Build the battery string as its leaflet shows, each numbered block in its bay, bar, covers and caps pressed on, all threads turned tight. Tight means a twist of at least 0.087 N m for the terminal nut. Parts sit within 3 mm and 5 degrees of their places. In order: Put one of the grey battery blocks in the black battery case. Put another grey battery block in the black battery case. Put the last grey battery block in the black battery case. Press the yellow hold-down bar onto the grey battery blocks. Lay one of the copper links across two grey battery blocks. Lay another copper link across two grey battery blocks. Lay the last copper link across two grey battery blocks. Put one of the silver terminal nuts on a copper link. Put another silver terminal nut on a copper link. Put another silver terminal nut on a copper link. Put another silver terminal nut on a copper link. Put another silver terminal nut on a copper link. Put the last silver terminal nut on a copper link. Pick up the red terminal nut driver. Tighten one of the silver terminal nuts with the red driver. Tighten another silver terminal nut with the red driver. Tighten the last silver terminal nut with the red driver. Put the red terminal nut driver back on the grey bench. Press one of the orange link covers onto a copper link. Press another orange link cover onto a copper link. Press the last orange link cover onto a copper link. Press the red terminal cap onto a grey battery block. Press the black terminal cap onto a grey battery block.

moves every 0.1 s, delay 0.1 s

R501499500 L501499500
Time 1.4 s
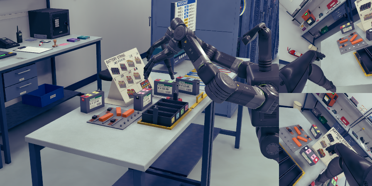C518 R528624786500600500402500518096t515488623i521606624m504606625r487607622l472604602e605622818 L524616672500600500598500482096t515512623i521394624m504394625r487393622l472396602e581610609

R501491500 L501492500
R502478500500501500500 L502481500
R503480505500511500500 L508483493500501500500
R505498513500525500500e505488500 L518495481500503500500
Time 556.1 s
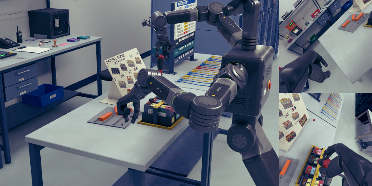C518 R529617758483595474552531580036t515521625i524570625m506572626r490543556l478542551e601557763 L491644609500600500581500441006t516468624i516438626m506457574r490460566l478461559e552606529

R497499500500445500500t500501500r500499504l500499503e516506513
R498500500500445500500i500501500r500497505l501498506
R498499499500445501500r500499506l500500504
R498500498500445501500m501499500l500500502e514513513
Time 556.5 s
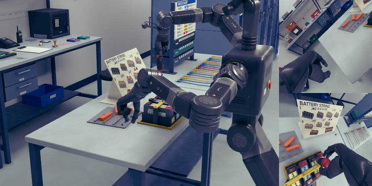C518 R528617758508595470478531592039t515520625i524572625m506574626r490541560l478540554e607560768 L491644609500600500581500441006t516468624i516438626m506457574r490460566l478461559e552606529

R499499498500445501500r500501503l500500502
R500499498500445500500r500500502
R500499498500445500500r500500502e505515509
R500499497500444501500l501500501
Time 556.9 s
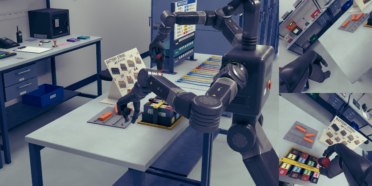C518 R528617757527595484418531549038t515520625i524573625m507573626r490541564l478540557e612566773 L491644609500600500581500441006t516468624i516438626m506457574r490460566l478461559e552606529

R501499497500445501500l501500501
R503500497500445500500e494513503
R503500498500444500500l500499501
R503499498500445501500
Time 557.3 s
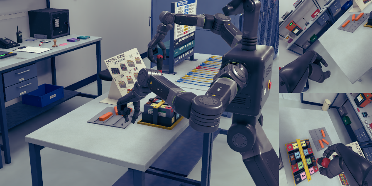C518 R528617756530595508408531475038t515520625i524573625m507573626r490541566l479540558e611572775 L491644609500600500581500441006t516468624i516438626m506457574r490460566l478461559e552606529

R504500499500445500500
R504500499500445500500e483508495
R504500499500448500500e483503493
R503499500500467500500
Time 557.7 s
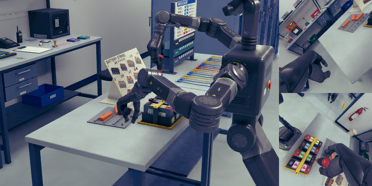C518 R529617756515595527455531416038t515520625i524573625m507573626r490540566l479539559e604577775 L491644609500600500581500441006t516468624i516438626m506457574r490460566l478461559e552606529

R502499500500487500500
hold
hold
hold
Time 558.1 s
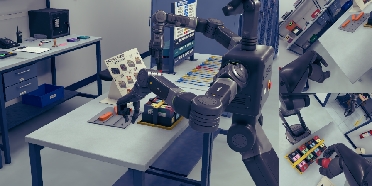C518 R529617756506595530481531407038t515520625i524573625m507573626r490540566l479539559e601577773 L491644609500600500581500441006t516468624i516438626m506457574r490460566l478461559e552606529

hold
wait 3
R501499501500506500500t500503500i500498500m500497500
R500499501500514500500t500509500i500493500m500491500
R499499501500531500500i500491501
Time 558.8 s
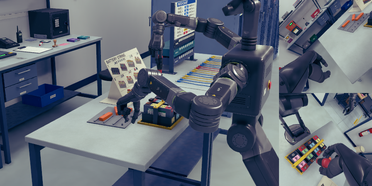C518 R529617756508595530476531408035t516522625i524572625m507572626r490540566l479539559e602577773 L491644609500600500581500441006t516468624i516438626m506457574r490460566l478461559e552606529

R499500501500546500500t500505499i499499500m499498499e517492505
R499500503500554500500t500510497i499499499m499496497r500500497l500501498
R499500503500556501500t501515496i499498498m499494497l501500497
R499500503500556501500m500493497r500500497l501501497
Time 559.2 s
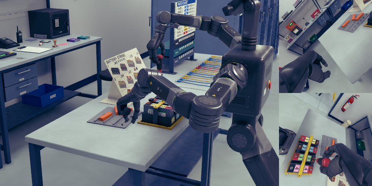C518 R528617756525595519425531442029t515525624i523568625m506570626r490541564l478539558e607575775 L491644609500600500581500441006t516468624i516438626m506457574r490460566l478461559e552606529

R499499503500557500500t501514497i500495499m500490497r500500497l501501498e513486499
R499500504499556500500r500500497l501500498
R500500504500557500500r500500497l500500498e504483494
R501500504500557500500r500500497l500500498e500481491
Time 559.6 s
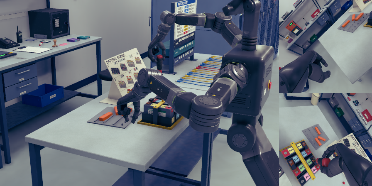C518 R528617757530595494406531516028t515526624i524567625m506570625r490540561l479540555e612570775 L491644609500600500581500441006t516468624i516438626m506457574r490460566l478461559e552606529

R502500504500556500500e496481489
R502500504500555500500t501511497i499497499m500491497r500501497l500501498e492483488
R503500504500557500500t501513497i499496499e489485487
R503500503500556500500t501514497m500490497l500501498e486487487
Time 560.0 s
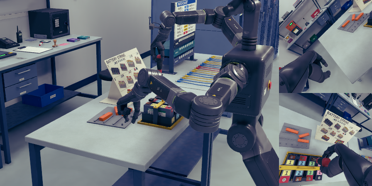C518 R528617757517595474447531579028t515526624i524567625m506570625r491541558l479541553e611562771 L491644609500600500581500441006t516468624i516438626m506457574r490460566l478461559e552606529

R504500502500557500500r499501499
R504500501500557500500l500501499e483490485
R504500501499556500500e483492485
R504500500499555500500e483495486
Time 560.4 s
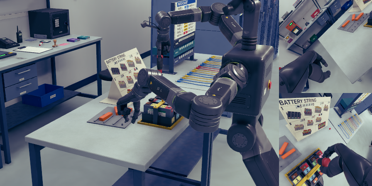C518 R528617758492595470522531593028t515526624i524567625m507570626r490542556l478542551e605557765 L491644609500600500581500441006t516468624i516438626m506457574r490460566l478461559e552606529

R504500499500556499500e483498488
R504500499500556499500e484499489
R503500499500552500500e488499492
R503500500500533500500
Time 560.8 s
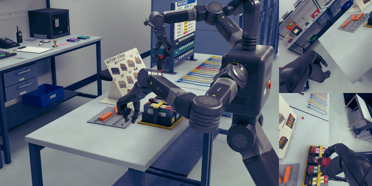C518 R529616758473595485582531548028t515526624i524567625m507570626r490542556l478542551e598556760 L491644609500600500581500441006t516468624i516438626m506457574r490460566l478461559e552606529

hold
R501500501499502500500t502509498i500498500m499492498r500501499
R501500501t502510497
hold
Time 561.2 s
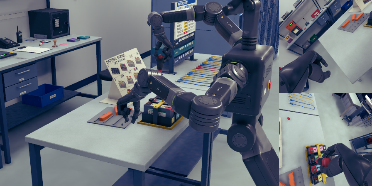C518 R529616758471595490590531530028t516525624i524567625m506570626r490542556l478542551e596556759 L491644609500600500581500441006t516468624i516438626m506457574r490460566l478461559e552606529

Rt501511497i499497499m500492497
hold
Rt500507498i500498499m500495498
R501500501500498500500t500503500i500499500m500498500
R501500501500495501500t500499500i500501500m500501500
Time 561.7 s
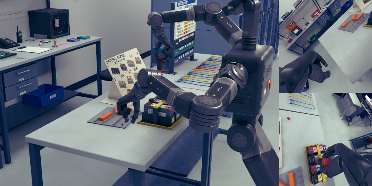C518 R529617758471595490590531531028t516525624i524567625m506569625r490543556l478542551e596556759 L491644609500600500581500441006t516468624i516438626m506457574r490460566l478461559e552606529

R501499501500490501500t500499500i500502500m500502500
R501499502500483500500t500499500i500503500m500503500
R499500503500468500500t500498500i500503500m500503500
R498500503500454500500i500504500m500503500r500500501l500500501e511500506
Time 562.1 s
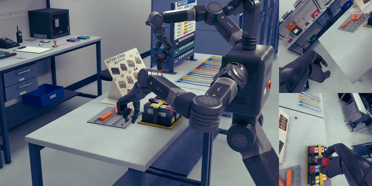C518 R529617758473595484582531548032t516523624i524569625m506572626r490543556l478542551e597556760 L491644609500600500581500441006t516468624i516438626m506457574r490460566l478461559e552606529

R498499503500446500500r500499504l500498504
R498498502500445501500t499498500l500499503
R498499501500445501500m500499500r500498506l501498505e517504513
R498500501500444500500t499499500l500500503
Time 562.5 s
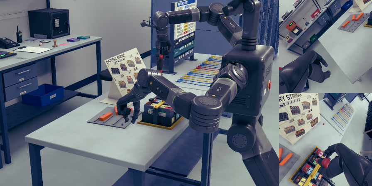C518 R528617758491595470526532591038t516521624i524573625m506574626r490542559l478541554e602557764 L491644609500600500581500441006t516468624i516438626m506457574r490460566l478461559e552606529

R498499500501445500500r500500504l500500503
R498500499500445501500r500500502l500500502e515511513
R498499498500446501500r500500502
R499499497500444500500r500500502
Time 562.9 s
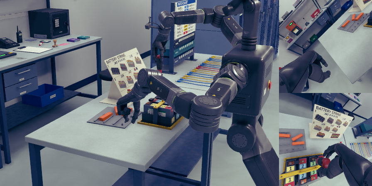C518 R528617757516595473452531582038t515520624i524573625m506573626r490541564l478540558e609561769 L491644609500600500581500441006t516468624i516438626m506457574r490460566l478461559e552606529

R500499497500445500500r500500502l501500501e507515511
R500500498500445500500
R500500498500445501500
R501500497500445501500l500499501e498516506
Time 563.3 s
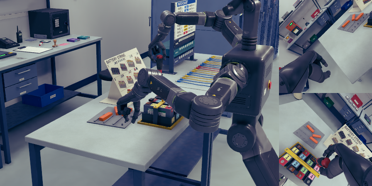C518 R528617757531595493408531522038t515520624i524573625m506573626r490540566l479540559e612567774 L491644609500600500581500441006t516468624i516438626m506457574r490460566l478461559e552606529

R503499497500444500500
R503499497500444500500
R503500498500445500500e487511499
R504500499500444500500
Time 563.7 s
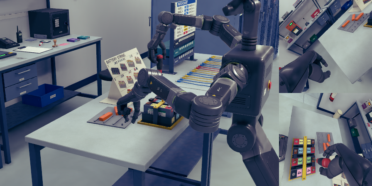C518 R528617756526595517420531449038t515520624i524573625m506573626r490540566l478539560e609574776 L491644609500600500581500441006t516468624i516438626m506457574r490460566l478461559e552606529

R504499499500444500500
R504499500500448500500e483506494
R503499500500467500500e489501495
R502499500500488500500
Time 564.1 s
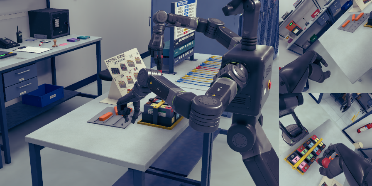C518 R529617756507595530477531408038t515520624i524573625m506573626r490540566l478539560e602577774 L491644609500600500581500441006t516468624i516438626m506457574r490460566l478461559e552606529

hold
hold
R501499501500506500500t500503500i500499501m500497500
R500499501500514500500t500508500i500493500m500491499
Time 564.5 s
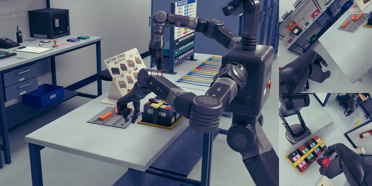C518 R529617756507595530481531407038t515520624i524573625m506573626r490540566l478539560e601577773 L491644609500600500581500441006t516468624i516438626m506457574r490460566l478461559e552606529

R499499502500531500500t500511500i500489500m500489500
R498499502500546501500t500504499i500498499m500498499e516492505
R498499502500555501500t501508498i499499499m500498498r500500497l501500498
R499500503500556500500t502514496i499498499m500496497
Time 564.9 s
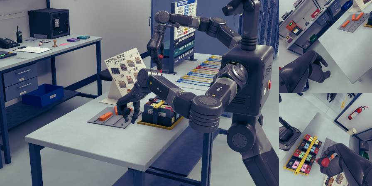C518 R528617756520595524438531428028t515525625i524567625m506568626r490540566l478539560e605576775 L491644609500600500581500441006t516468624i516438626m506457574r490460566l478461559e552606529

R499499503499556500500i499495499m500494498r500500497l501500497e515487501
R499499503500557501500i499494499m500492498r500500497l501500497
R500499504500557501500t501512497i499493499r500500497
R501500504500556500500r500500497l500500498e504484494
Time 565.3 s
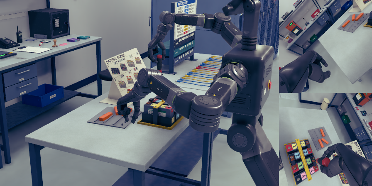C518 R528617757531595501405531497026t515527624i523568625m506568625r490540562l479539556e611571775 L491644609500600500581500441006t516468624i516438626m506457574r490460566l478461559e552606529

R501500504499556500500r500500497l500500498e499482491
R502500504500557500500e495482489
R502500504500556500500t502513497i500495499r500501497l500501498e492483488
R503500503500556500500e488485487
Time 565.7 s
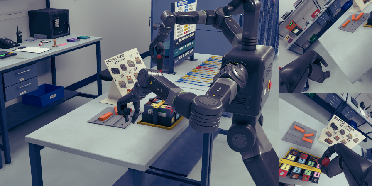C518 R528617757522595478433531567026t515526624i523567625m507567625r490540559l479539554e612564772 L491644609500600500581500441006t516468624i516438626m506457574r490460566l478461559e552606529

R503500503500556500500
R504500502499556500500r499501499l500501499e484489486
R504500501499556499500e483489484
R504500501500556499500e482492485
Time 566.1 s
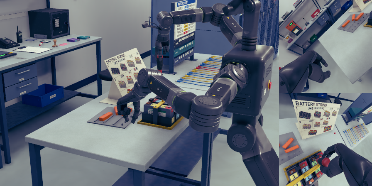C518 R528617758499595469502531595026t515526624i524567625m507567625r490541557l478541552e607558767 L491644609500600500581500441006t516468624i516438626m506457574r490460566l478461559e552606529

R504500500500556500500r500501499l500501499e482495487
R504500499500557500500e484497488
R504500499499557500500e485499489
R504500499499553500500e488499491
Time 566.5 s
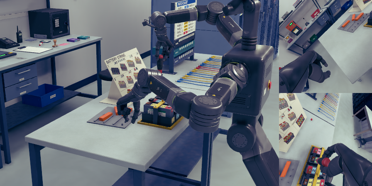C518 R529617758477595480571531563026t515527624i524567625m507567625r490542556l478542551e600556761 L491644609500600500581500441006t516468624i516438626m506457574r490460566l478461559e552606529

R503500500500533500500e493501496
hold
R501500501500502500500
hold
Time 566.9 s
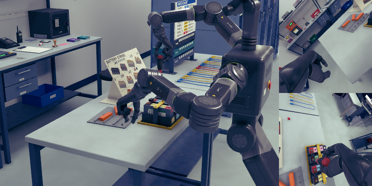C518 R529617758471595491590531531026t515527624i524567625m507567625r490542556l478542551e597556759 L491644609500600500581500441006t516468624i516438626m506457574r490460566l478461559e552606529

hold
hold
R501500501499497500500t502510498i499496499m499494498
R501500501499495500500t501503499i500499499m500498499
R501500502500490500500t500499500i500501500m500501500
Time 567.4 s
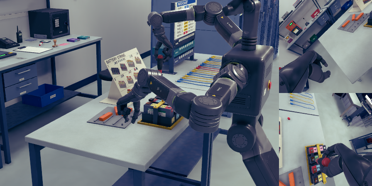C518 R529617757471595490590531531026t515526624i524567625m506567625r490542556l478542551e597556759 L491644609500600500581500441006t516468624i516438626m506457574r490460566l478461559e552606529

R500500502500484500500i500501500m500502500
R499499502500468501500t499499500i500502500m500503500
R499500503500454501500t499498500i500503500m500503500e512499507
R498499503500446500500t499496500i500504500m500504500
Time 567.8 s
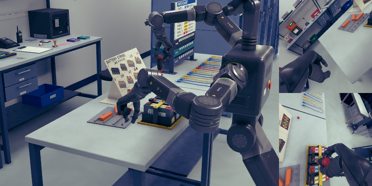C518 R529617758475595482578531554029t516525624i524568625m506569625r490542556l478542551e598556760 L491644609500600500581500441006t516468624i516438626m506457574r490460566l478461559e552606529

R498499502500445500500t500496500
R498499501500445500500i500503500r500499502l500499501e516505513
R497500501500445501500t500499500r500500503l501498503
R497499500500445501500i500501500r500499503l501498505e516508513
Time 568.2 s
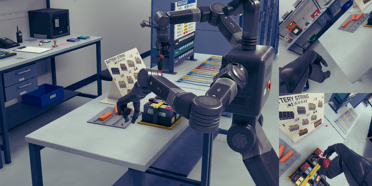C518 R528617758495595469516531594037t515521624i524573625m506573625r490542556l478542551e604558765 L491644609500600500581500441006t516468624i516438626m506457574r490460566l478461559e552606529

R498500499500445500500r500499506
R499499498501445501500
R499499497500444501500r500500504l500500502e511514513
R499499498500445500500r500500502
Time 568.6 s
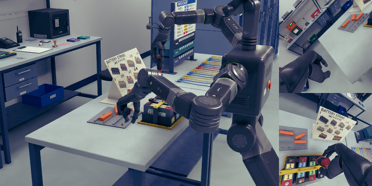C518 R528617757519595475443531576038t515520624i524574625m506573625r490541563l479539556e610563771 L491644609500600500581500441006t516468624i516438626m506457574r490460566l478461559e552606529

R500499498500445500500r500500502l500500502
R501500497500445500500e502516508
R502500497500445501500l500500502
R502499497500444501500r500500501
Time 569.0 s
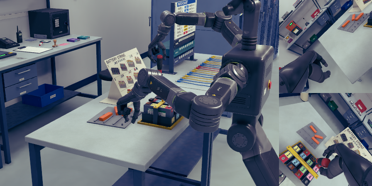C518 R528617757531595496406531513038t515520624i524574625m506573625r490541565l478539558e612569775 L491644609500600500581500441006t516468624i516438626m506457574r490460566l478461559e552606529

R503500498500445500500l501500501e490513501
R503499498500445500500
R504499499500445500500
R504500499500444500500e482509495
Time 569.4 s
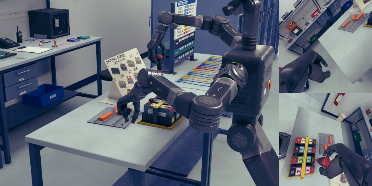C518 R528617756524595519425531441038t515520624i524574625m506573625r490541566l479539560e608574775 L491644609500600500581500441006t516468624i516438626m506457574r490460566l478461559e552606529

R504500499500448500500e483504493
R503499499500467500500
R502499500500488500500
R502499501500498500500
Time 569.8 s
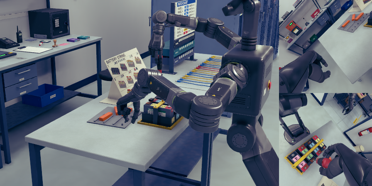C518 R529617756507595530480531407038t515520624i524574625m506573625r490541566l479539560e602577773 L491644609500600500581500441006t516468624i516438626m506457574r490460566l478461559e552606529

hold
hold
R500499501500506500500t500502500i499497500m500497500
R500499501500514500500t500508500i499492500m500492500
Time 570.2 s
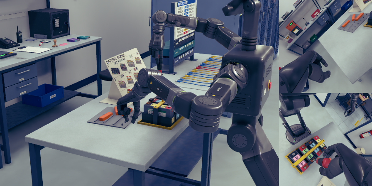C518 R529617756506595530481531407038t515520624i524574625m506573625r490541566l479539560e601577773 L491644609500600500581500441006t516468624i516438626m506457574r490460566l478461559e552606529

R499499501500531500500t500511500i500488500m500489500
R498499502500547500500t500502500i500499500m500499500e517493505
R499500503500554500500t501507498i500501499m500499498r500500498l500500498
R499500503500555501500t502514496i499500498m500497497r500500497
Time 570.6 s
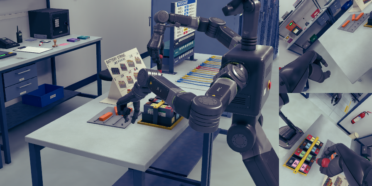C518 R528616756518595525445531423030t514523625i524566626m506568626r490541566l479539560e605576775 L491644609500600500581500441006t516468624i516438626m506457574r490460566l478461559e552606529

R499500503500556501500i499496499m500494498l501500497e516488502
R499500503500557500500t501513497i499494499m499491498r500500497
R499500504499557500500i499493499r500500497l501500498e508482496
R500500504500557500500l500500498e504483494
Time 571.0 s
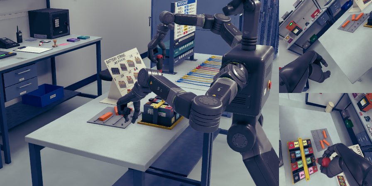C518 R528616757531595505406531486029t515526624i523568625m506570625r490541563l479539557e611571775 L491644609500600500581500441006t516468624i516438626m506457574r490460566l478461559e552606529

R501500504500556500500i499495499r500500497l500500498e500483492
R502500504500556500500e496483490
R502500504500556500500t502513497r500501497l500501498e492483488
R503500503500556500500e489485487
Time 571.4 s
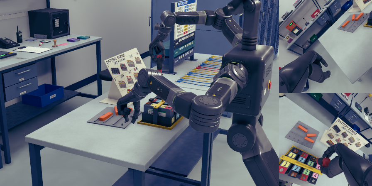C518 R528616757524595481426531560028t515525624i523567625m506569625r490540560l479540554e612564772 L491644609500600500581500441006t516468624i516438626m506457574r490460566l478461559e552606529

R503500503500556500500
R504500502500556500500i500495499r500501498l500501498e484488485
R504500501499556500500e483489484
R504500501499557500500e482492485
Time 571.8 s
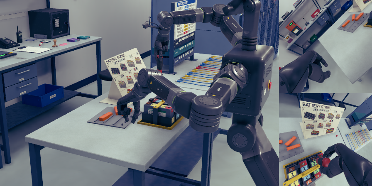C518 R528616758502595469492531595028t515525624i523567625m506569625r490541558l479541552e607558767 L491644609500600500581500441006t516468624i516438626m506457574r490460566l478461559e552606529

R505500500500557499500t501513497r499501499e482495486
R505500499500557499500e483497488
R504500499500556500500e485499490
R503500499500552500500e488500492
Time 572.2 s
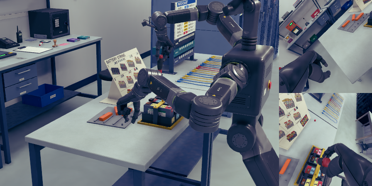C518 R529616758479595477564531570028t515525624i524567625m506569625r490542556l478541551e600555761 L491644609500600500581500441006t516468624i516438626m506457574r490460566l478461559e552606529

R502500500500534500500
hold
R501500501499502500500
hold
